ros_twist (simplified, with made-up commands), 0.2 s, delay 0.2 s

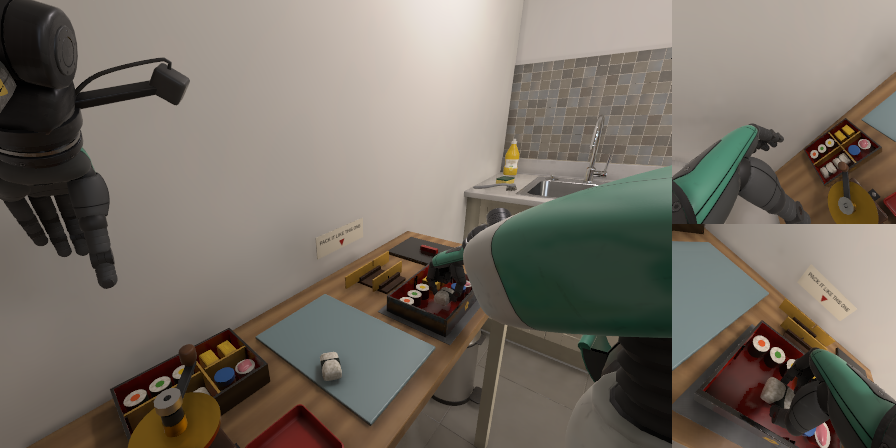R 470 -324 47, -1 0 -100, 99 10 -1, 18, tips 15 24 124, 15 69 125, 6 44 69, -10 41 61, -22 40 55. L 541 301 348, 1 0 -100, -100 0 -1, 96, tips 15 12 123, 21 -106 124, 4 -106 125, -13 -107 122, -28 -104 102. Camera 130 309 488, 71 -61 -34, -66 -75 -5

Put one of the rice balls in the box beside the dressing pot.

right_twist: {linear: {x: -0.003, y: -0.004, z: -0.004}, angular: {x: 0.00, y: 0.00, z: 0.00}}
right_gripper: {position: 0.020}
right_thumb: {thumb_x: 0.000, thumb_y: -0.015, thumb_z: 0.000}
right_index: {index_x: 0.000, index_y: 0.016, index_z: 0.000}
right_middle: {middle_x: 0.000, middle_y: 0.000, middle_z: 0.000}
right_ring: {ring_x: 0.000, ring_y: 0.000, ring_z: 0.000}
right_little: {little_x: 0.000, little_y: 0.000, little_z: 0.000}
left_twist: {linear: {x: 0.000, y: 0.000, z: 0.000}, angular: {x: 0.00, y: 0.00, z: 0.00}}
left_gripper: {position: 0.096}
left_thumb: {thumb_x: 0.000, thumb_y: 0.000, thumb_z: 0.000}
left_index: {index_x: 0.000, index_y: 0.000, index_z: 0.000}
left_middle: {middle_x: 0.000, middle_y: 0.000, middle_z: 0.000}
left_ring: {ring_x: 0.000, ring_y: 0.000, ring_z: 0.000}
left_little: {little_x: 0.000, little_y: 0.000, little_z: 0.000}
